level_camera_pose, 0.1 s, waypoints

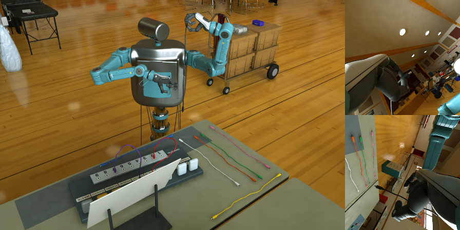R -3 814 1557, 51 43 -74, 83 0 56, 29, tips 16 16 107, 16 78 108, 6 43 74. L 69 446 1612, -86 44 25, 42 90 -12, 1, tips 18 -35 107, 18 -57 108, 6 -45 62. Base. Camera 1244, 0 53 85, 100 0 0
R499703639551543426583500556029t500500500i500500500m500500500 L517611653414544525542590488001t500500500i500500500m500500500 B500500500

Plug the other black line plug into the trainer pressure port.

R499704640551543425583500556029m500500499 L517611653414545525543590489000t500494497i501507495m500499501
